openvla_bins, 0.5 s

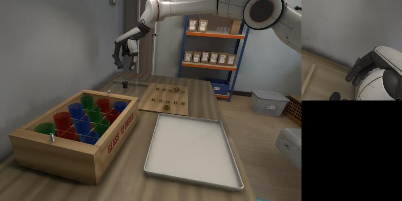R -127 -176 904, -7 91 41, -90 -23 36, 42, tips 21 34 177, 33 98 178, 9 98 178, -14 57 94, -30 55 85. Base. Camera 376, 6 -90 -42

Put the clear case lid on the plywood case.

127 158 144 128 128 128 79 128 128 128 128 128 128 128 128 128 128 128 128 128 128 128 128 128 128
